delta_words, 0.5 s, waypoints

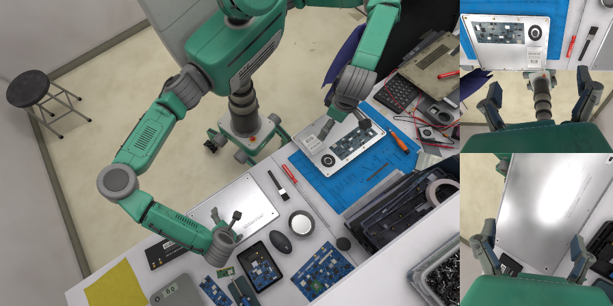R -127 936 92, -2 91 42, 66 33 -68, 116. L 247 756 385, 0 100 0, -66 0 -75, 116. Base. Camera 1767, -12 92 37, 99 12 0

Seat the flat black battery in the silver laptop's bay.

R left 149 up 5 near 90 tipnear 18 cw 7 tipright 3 L right 0 tipaway 0 B500500500
